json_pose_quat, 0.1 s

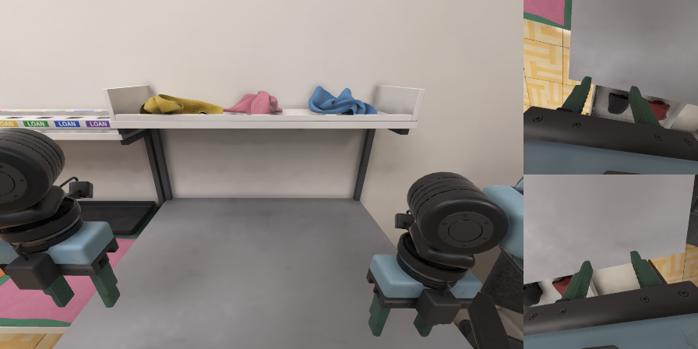R 452 -208 203, 0 0 -100, -1 -100 0, 60. L 462 256 254, 4 0 -100, 0 -100 0, 59. Base. Head 0 25. Camera 251 0 548, 91 0 -42, 0 -100 0
{"right": {"position": [0.452, -0.208, 0.203], "rotation": [0.001, -1.000, 0.003, 0.000], "gripper": 0.060}, "left": {"position": [0.462, 0.256, 0.254], "rotation": [0.002, -1.000, 0.001, -0.020], "gripper": 0.059}, "base": [0.000, 0.000, 0.000], "head": [0.002, 0.435]}

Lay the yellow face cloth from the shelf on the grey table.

{"left": {"position": [0.482, 0.255, 0.290], "rotation": [0.002, -0.998, 0.001, -0.063]}}
